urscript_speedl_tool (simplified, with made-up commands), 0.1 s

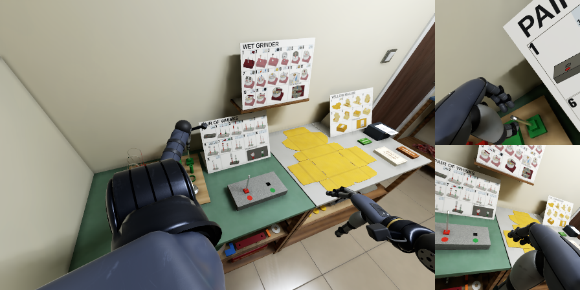R 361 491 240, -24 93 27, 19 -23 95, 96, tips 15 -12 123, 21 106 124, 4 106 125, -13 107 122, -28 104 102. L -171 622 692, 1 100 0, 35 0 -94, 23, tips 15 -28 125, 23 -66 126, 7 -66 125, -10 -40 66, -21 -39 60. Base. Head 61 42. Camera 770, 0 67 75, 100 0 0

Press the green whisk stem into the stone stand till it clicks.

right: speedl(in_tool([0.000, 0.000, 0.000, 0.00, 0.00, 0.00]), a=5)
right: rq_move(0)
right: set_thumb([0.000, 0.000, 0.000])
right: set_index([0.000, 0.000, 0.000])
right: set_middle([0.000, 0.000, 0.000])
right: set_ring([0.000, 0.000, 0.000])
right: set_little([0.000, 0.000, 0.000])
left: speedl(in_tool([0.002, 0.000, 0.181, 0.00, 0.00, 0.00]), a=5)
left: rq_move(194)
left: set_thumb([0.000, 0.000, 0.000])
left: set_index([0.000, 0.000, 0.000])
left: set_middle([0.000, 0.000, 0.000])
left: set_ring([0.000, 0.000, 0.000])
left: set_little([0.000, 0.000, 0.000])
set_base([0.000, 0.000, 0.00])
set_head([0.00, 0.00])
